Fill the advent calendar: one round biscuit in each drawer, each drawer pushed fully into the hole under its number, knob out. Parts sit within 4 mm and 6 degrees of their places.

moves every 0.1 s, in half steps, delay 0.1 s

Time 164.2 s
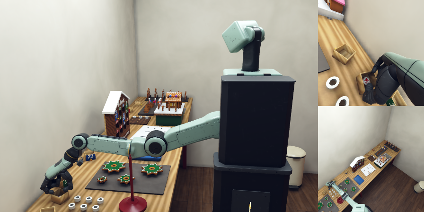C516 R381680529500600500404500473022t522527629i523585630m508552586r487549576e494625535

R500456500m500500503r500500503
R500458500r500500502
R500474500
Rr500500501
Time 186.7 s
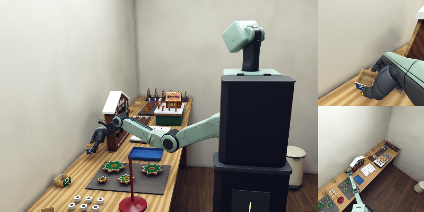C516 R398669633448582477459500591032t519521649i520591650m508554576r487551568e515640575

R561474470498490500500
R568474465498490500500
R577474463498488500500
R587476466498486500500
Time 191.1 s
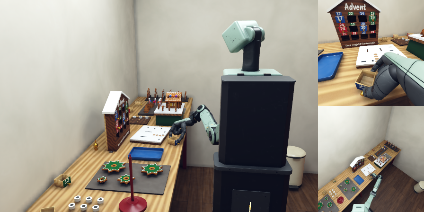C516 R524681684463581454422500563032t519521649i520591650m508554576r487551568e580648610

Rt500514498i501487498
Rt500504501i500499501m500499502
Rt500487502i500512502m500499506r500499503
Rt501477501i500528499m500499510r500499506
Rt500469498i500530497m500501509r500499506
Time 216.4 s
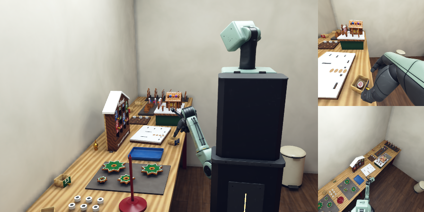C516 R530667674458585530558500582044t520512649i520598650m508552588r487548578e570681577

R506508493506512508500m500500502
R503516497
R500520498500502500500
R500514500
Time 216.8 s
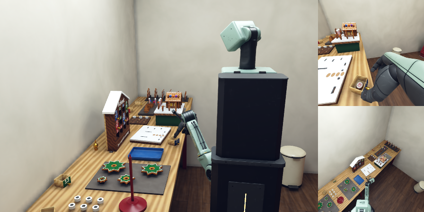C516 R530670673456582537564500577047t520511649i520601650m508552590r487548580e572683572

hold
hold
hold
R495504505
R487510509
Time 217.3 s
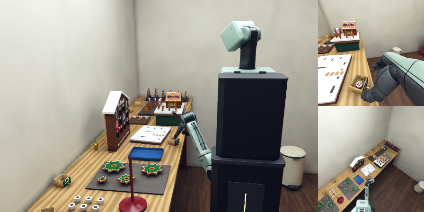C516 R530671673456582537564499577047t520511649i520601650m508552590r487548580e572683571

R478520515500500502500
R474530520
R482534516
R490534508
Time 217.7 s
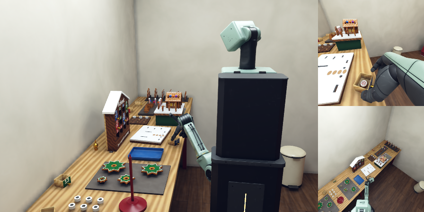C516 R526676677456582536564500577047t520511649i520601650m508552590r487548580e571683572

R498528501
R500520500
R500512500
hold
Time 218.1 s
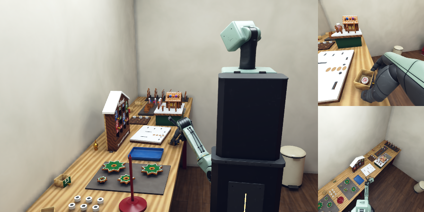C516 R525682678456582537564500577047t520511649i520601650m508552590r487548580e572684570

R500500498500498500500
Rt500502500i500499500
Rt500505500i500496500
Rt500508500i500492500
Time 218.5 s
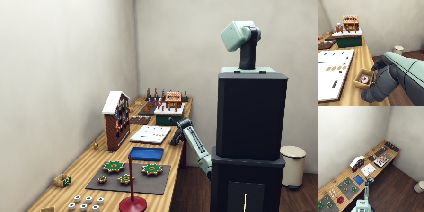C516 R525682677455582536563500578046t520512649i520601650m508552590r487548580e572684569

Rt500510500i500490500
Rt499500500i500498500
Rt500505499i500495499m500500499r500500499
Rt501512498i501489498m500500496r500500497
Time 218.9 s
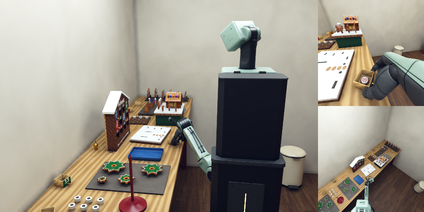C516 R525682677455582536563500578036t520518649i520594650m508552590r487548580e572684569

Rt501520497i502481497r500500496
Rm500500496
Rt501519497i502480497m500500496r500500497
Ri502481497m500500496r500500497
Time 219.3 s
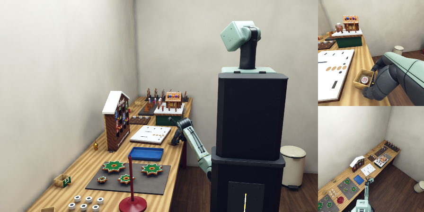C516 R525682677455582536563500578033t519520649i520592650m508552585r487548576e572684569

Rm500500496r500500497
Rt501520497m500500496r500501497
R500498500m500500496r500501497
R500492500501500502500
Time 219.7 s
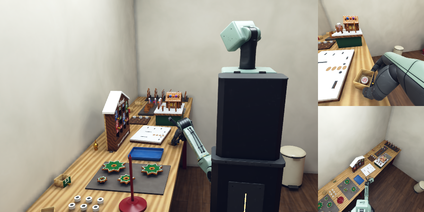C516 R525682677455582536563500578033t519520649i520591650m508553580r487549572e572684569

R502486500m500501497r500501497
R502474500
R500462500
R496462501500498500500t502520497m500501499r500502499
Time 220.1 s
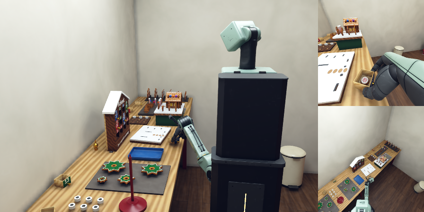C516 R525677677454581537563500578033t519520649i520591650m508553576r487550569e572684570

R488468505500496500500
R472476512500492500500
R456484518500488500500
R440488525500482500500
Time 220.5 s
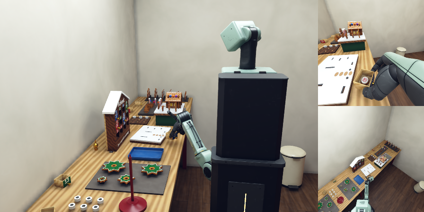C516 R520671679453581535559500580034t519520649i520592650m508554576r487552568e569681575

R427490529500478500500
R418492533500476500500
R411492536501474502500
R408490537501472502500
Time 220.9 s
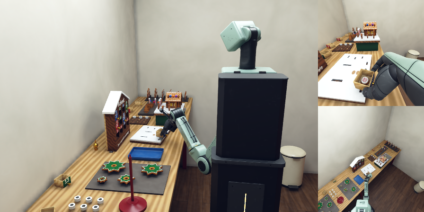C516 R503669686448581526545500589034t519520649i520592650m508554576r487552568e562676583

R408488537500472500500
R408486537500472500500
R410486538501472502500
R413486536501472502500
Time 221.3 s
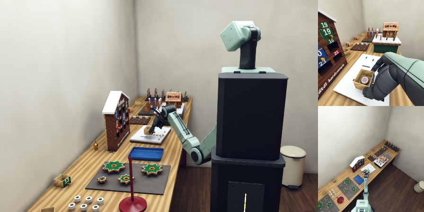C516 R482667694444582514524501597034t519520649i520592650m508554576r487552568e554667593

R415484535501474502500
R425486529501480502500
R437490524502486500500
R447494516502492500500
